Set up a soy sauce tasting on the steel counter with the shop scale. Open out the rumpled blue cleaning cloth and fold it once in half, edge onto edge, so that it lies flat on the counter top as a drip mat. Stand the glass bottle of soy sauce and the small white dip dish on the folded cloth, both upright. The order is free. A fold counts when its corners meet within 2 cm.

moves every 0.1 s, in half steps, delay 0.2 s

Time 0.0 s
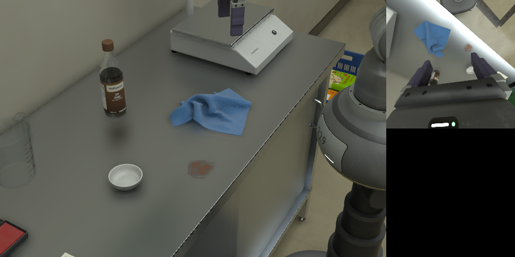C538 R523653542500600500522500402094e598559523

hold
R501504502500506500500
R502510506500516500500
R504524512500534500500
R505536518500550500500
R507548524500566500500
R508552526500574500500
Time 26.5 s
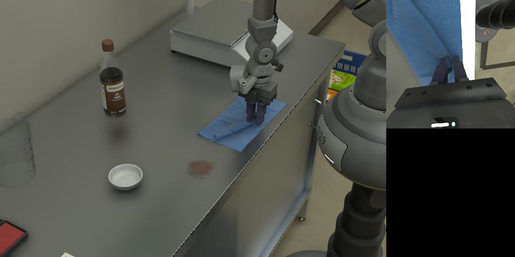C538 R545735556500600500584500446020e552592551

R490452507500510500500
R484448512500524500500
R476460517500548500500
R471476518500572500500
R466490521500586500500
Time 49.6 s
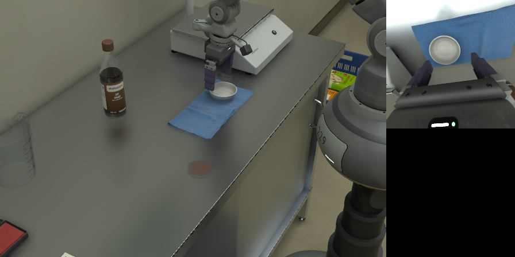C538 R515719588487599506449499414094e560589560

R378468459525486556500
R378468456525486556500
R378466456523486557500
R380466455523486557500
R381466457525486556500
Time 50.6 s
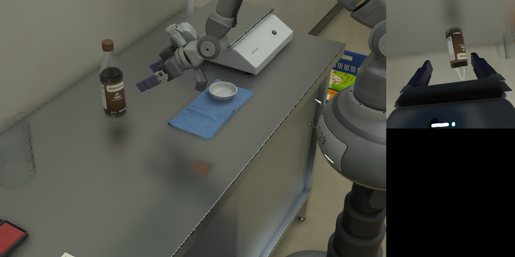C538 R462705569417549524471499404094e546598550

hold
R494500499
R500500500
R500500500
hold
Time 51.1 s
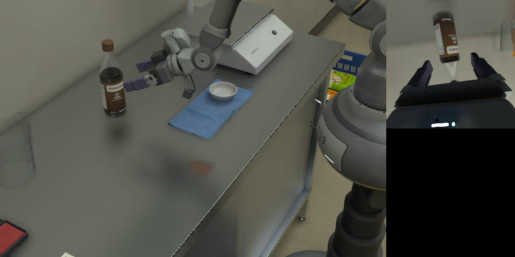C538 R458703567413542524473500404094e544601549

hold
R492504506
R481510511
R461520518
R447526523
R439530521
R441530520
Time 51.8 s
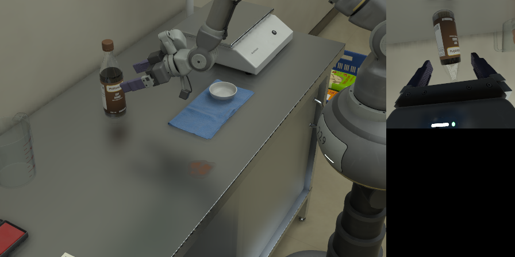C538 R454706569413542524473500404094e541606550

R447526515
R455520512
R465516510
R471514508
hold
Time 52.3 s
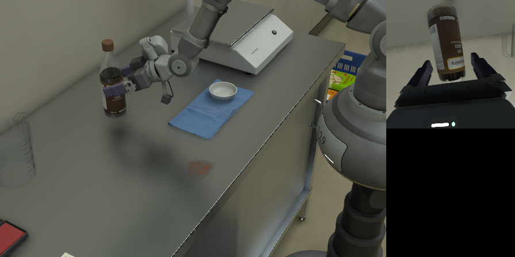C538 R441712573413543524473500404094e537616551

R491504501
hold
R500498500500500500460
R502498499500500500460
R502498499500500500460
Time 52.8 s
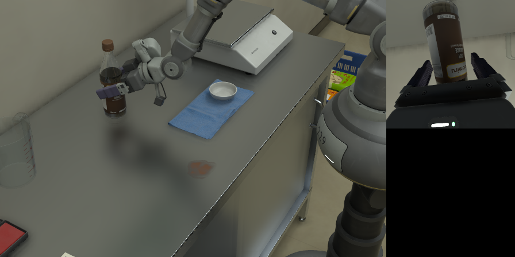C538 R438714574413542524473500404094e536618551

hold
R500500500500500500460
R500500500500500500460
R500498500500500500490
R500490500500500500490
R500480500500500500490
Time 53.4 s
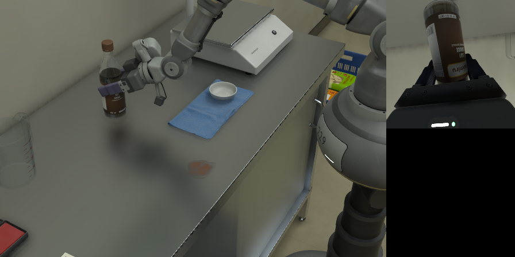C538 R438713574413542524473500404068e536618551

R500460500
R502446499
R502446499
R502456499
R502472499
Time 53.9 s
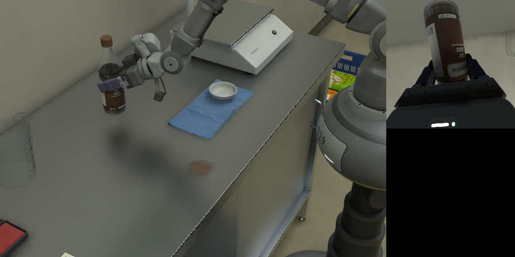C538 R438708574413543524473500404068e538612550

hold
hold
hold
R518494497501498502500
R538494495501496502500
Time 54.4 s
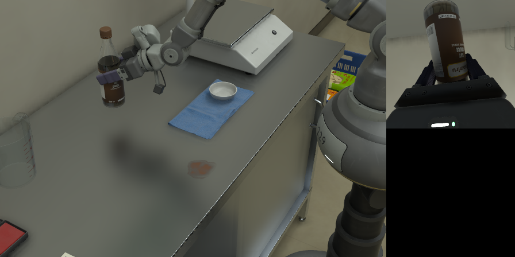C538 R438704574413543524473500404068e539610550

R571496489501494502500
R594496485500492500500
R611498480500490500500
R617498478500488500500
R618500480500488500500
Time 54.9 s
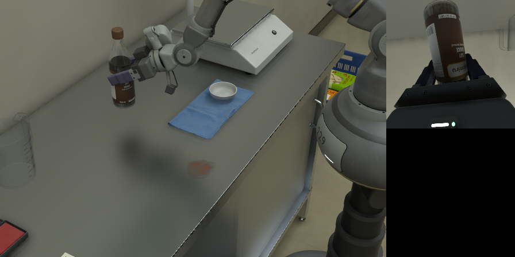C538 R451703572412542521477500403068e544603553

R618498480500488500500
R620498479500488500500
R620498479500488500500e536478531
R620500479500488500500
R615502480499488498500
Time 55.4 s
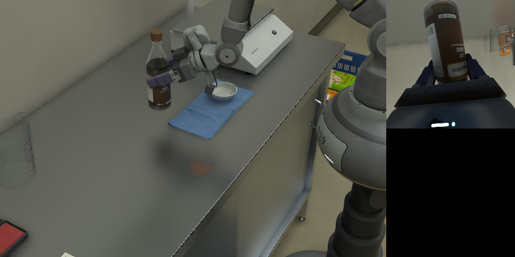C538 R480703567410542512487500401068e552596558

R599512481499490498500
R578524486500492500500
R547540491
R524546495
R508540497
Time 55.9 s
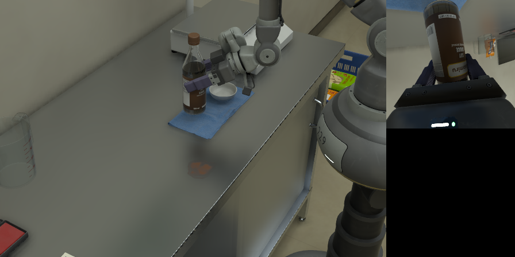C538 R500707563409542506493500400068e555598565

R502528499
hold
hold
hold
R500498500500500500500
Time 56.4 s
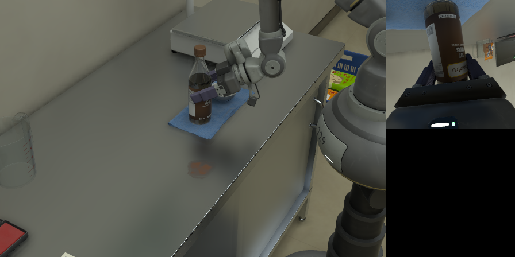C538 R501713563409542506494500400068e552604567

hold
hold
hold
R502496499
hold
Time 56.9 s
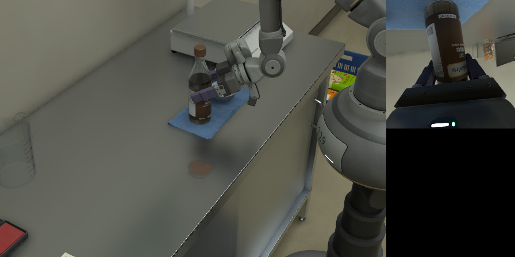C538 R501713563409542506494500400068e552604567

hold
hold
R500498500500500500526
R500500500
hold
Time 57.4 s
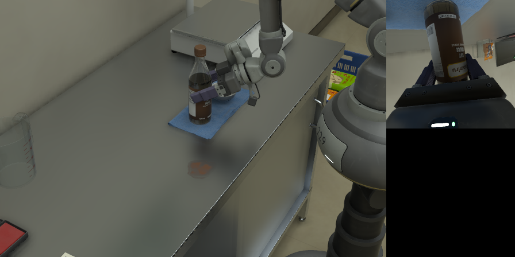C538 R501713563409542506494500400068e552604567

hold
hold
hold
hold
R510498500500500497500
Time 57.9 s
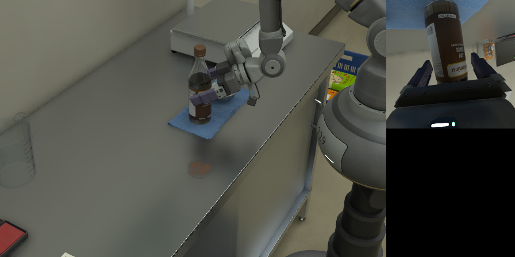C538 R500713563409542506494500400094e552604567

R523496498500500493500
R545486498498500487500
R565476495498500480500
R575466496498500470500
R577464495498500460500
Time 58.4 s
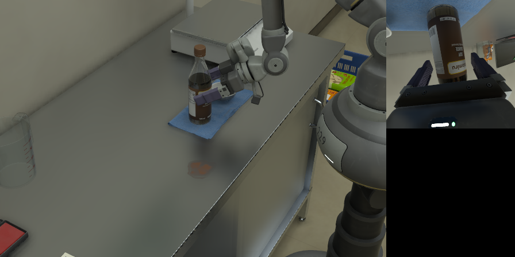C538 R505712563412547506494500400094e555598566

R571462494497500451500
R570460495495500445500
R570456495494500440500
R571454494495500437500
R564458497498500445500
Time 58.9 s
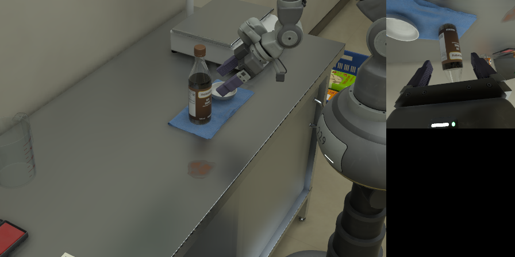C538 R523703561435576503494499400094e573574552

R549468500499500457500
R537478503500500468500
R528482505500500473500e582502567
R526480506501500477500e578510572
R524478500499500478500e566512561
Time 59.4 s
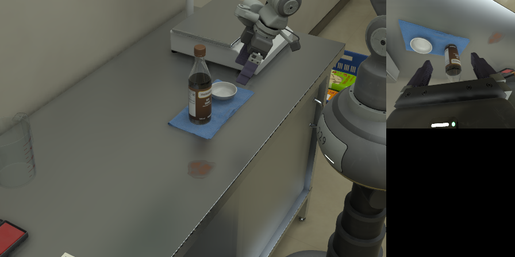C538 R534696561462592502494500400094e594566552

R519482499498500484500
R509490496
hold
hold
R500500500
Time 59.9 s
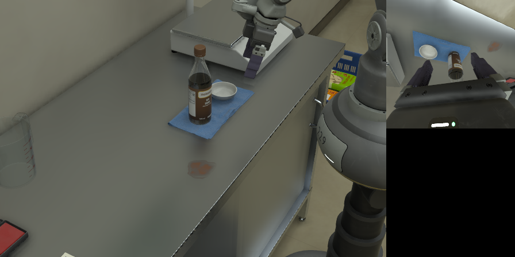C538 R538693561474597502494501400094e603567560

hold
hold
hold
hold
hold
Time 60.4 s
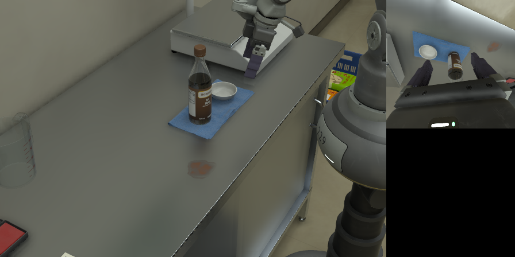C538 R538693561474596502494500400094e603567560

hold
hold
hold
hold
hold
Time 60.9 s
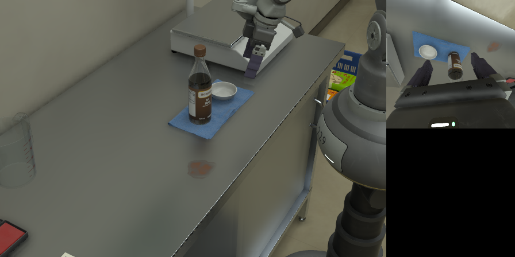C538 R538693561474596502494500400094e603567560

done
